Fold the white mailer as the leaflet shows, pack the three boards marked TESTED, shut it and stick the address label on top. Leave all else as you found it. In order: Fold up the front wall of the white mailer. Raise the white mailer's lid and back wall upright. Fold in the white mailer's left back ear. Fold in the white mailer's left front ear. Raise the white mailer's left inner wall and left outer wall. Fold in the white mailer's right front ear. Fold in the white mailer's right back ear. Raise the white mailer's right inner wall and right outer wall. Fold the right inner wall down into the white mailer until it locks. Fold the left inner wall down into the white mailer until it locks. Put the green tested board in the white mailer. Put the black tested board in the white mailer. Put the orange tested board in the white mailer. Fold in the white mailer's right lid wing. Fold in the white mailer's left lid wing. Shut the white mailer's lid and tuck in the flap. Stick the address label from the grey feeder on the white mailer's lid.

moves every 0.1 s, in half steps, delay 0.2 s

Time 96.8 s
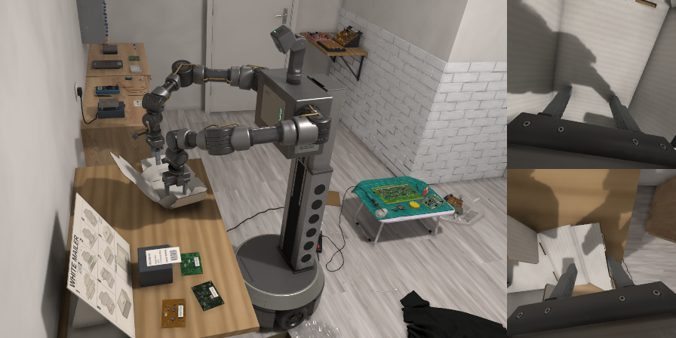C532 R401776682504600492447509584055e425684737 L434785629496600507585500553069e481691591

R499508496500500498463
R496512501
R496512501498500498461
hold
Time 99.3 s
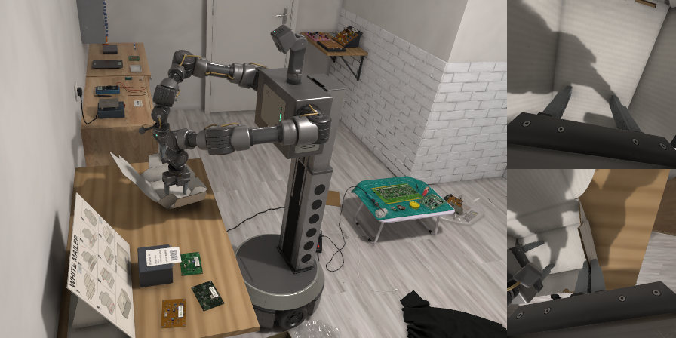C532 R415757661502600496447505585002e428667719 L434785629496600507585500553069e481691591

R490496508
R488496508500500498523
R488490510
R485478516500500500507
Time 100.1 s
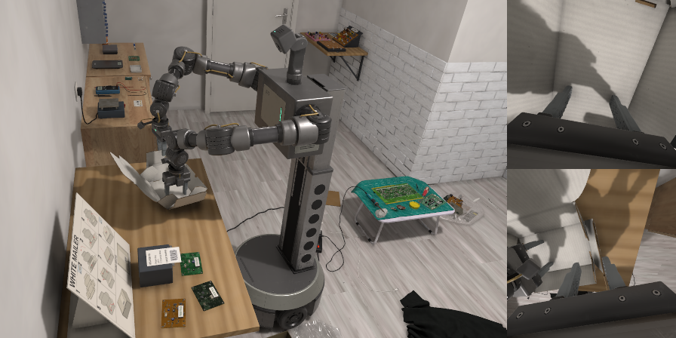C532 R412751665502600495447505585041e428663724 L434785629496600507585500553069e481691591

R429518567485502536495 L503408492
R441528561483502538500 L508398489500500502522
R460544542481500537495 L521414471
R471562525479500537500e500550571 L535436449504500501500e533452429
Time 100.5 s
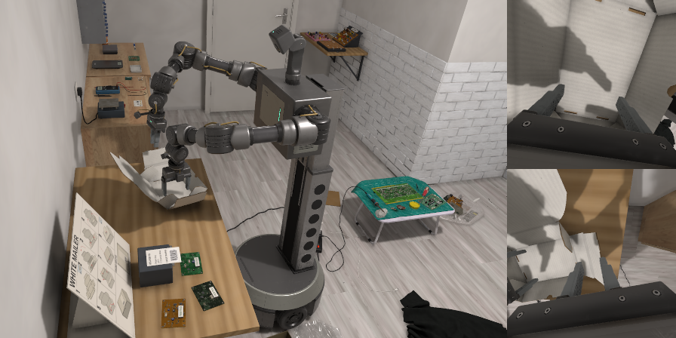C532 R400750676486598489446502584031e427662739 L434776628495600508584500554100e482685587

R482572511480500535495 L545466429508500501500e548470403
R489570506480500533500 L548488423508500503500
R495546503486500522495 L534500447
L513498482502500500500
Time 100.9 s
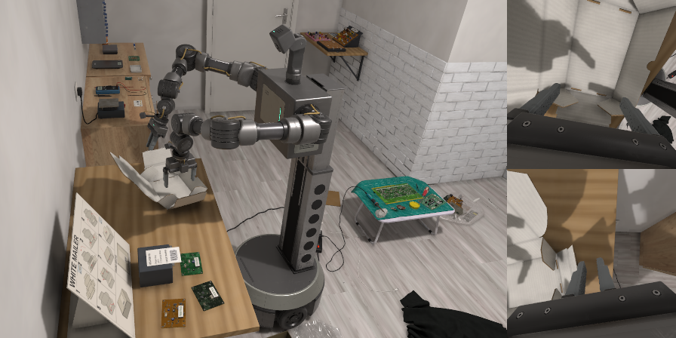C532 R393760683462590476447500585021e428672754 L440762619494599510585500553110e488675573

R500502500498500502495
L500502502
R500502498500500500497
hold
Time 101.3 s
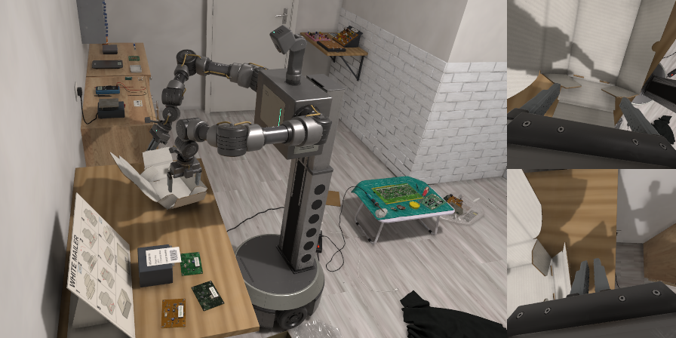C532 R393766683454584471447500585011e428678759 L445761613492599512585500553110e493675565

R502500498500500500497
L504498501
L504498501
hold
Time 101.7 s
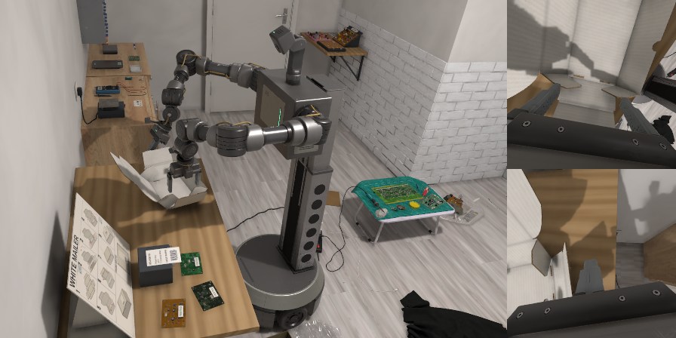C532 R393766683454584471447500585000e428678759 L445762612493599512584500554110e493675565

hold
R506498489 L502512498
R514496480 L502524498500500500493
R517496475 L502528498
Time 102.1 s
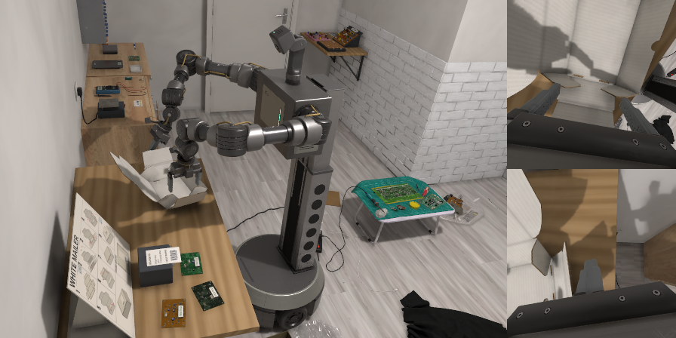C532 R393766683454584471447500585000e428678759 L445761612493599512584500553110e493675565

R517494473 L500524500500500500475
R517494473 L500516502
R517494475 L500512502500500500478
R516496476 L499514504
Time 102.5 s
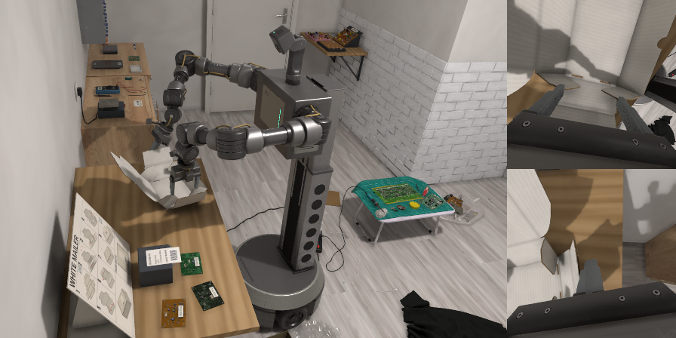C532 R396765678454584471447500585000e427678754 L445766612493599512584500554089e493678565

R515496474 L497514504500500500481
R514494476 L497516506
R514492476 L497514506500500500485
R512490478 L497516506
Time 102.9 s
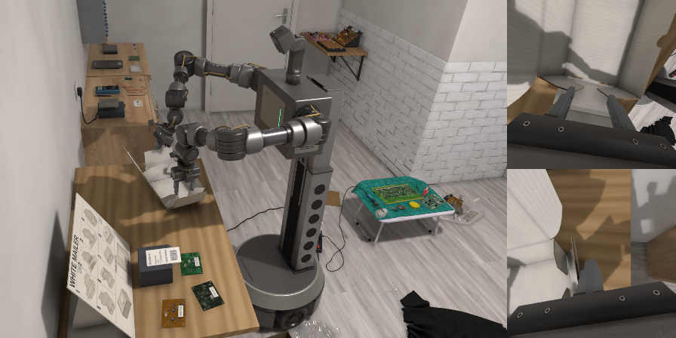C532 R399764674454584471447500585000e426677749 L445767613493599512584500554052e492680565

R512490478 L497512504500500500489
R512490480 L499514504
R512490480 L499512504500502500494
R512490478 L500514502
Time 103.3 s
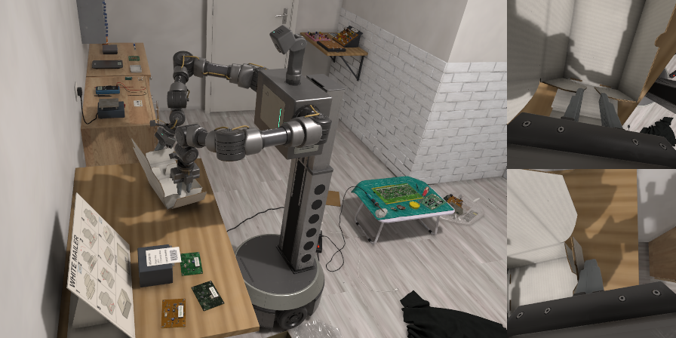C532 R402762669454584471447500585000e426676744 L444769614492599512584500554026e492681566

R514490476500500500519e500484467 L500514500
R520492469
R521494463500500500540
R521508463500500500538
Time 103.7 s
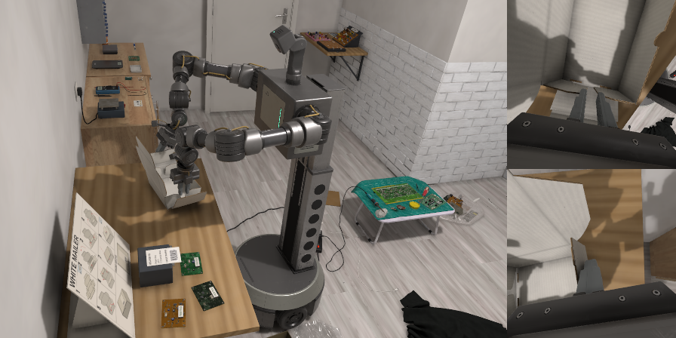C532 R405760665454584471447500585000e426674739 L444770614492599512585500553019e492682567

R515518470500500500532
R512528478
R509532483
R506536487
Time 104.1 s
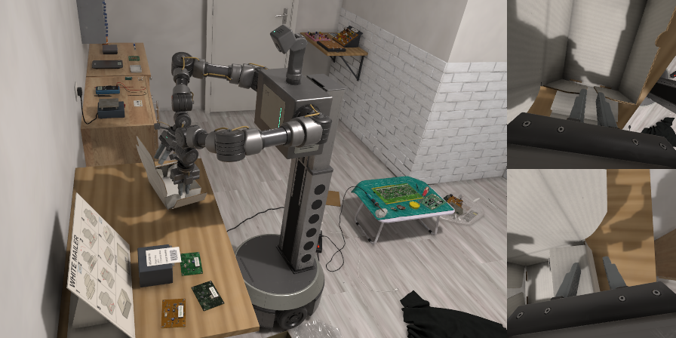C532 R409761658453584471447500585049e426674731 L444770614492599512585500553019e492682567

R504538491500500498494 L500512500500500498496
R503540494
R500540498500500500479 L500514500500500500490
R498538502 L500514500
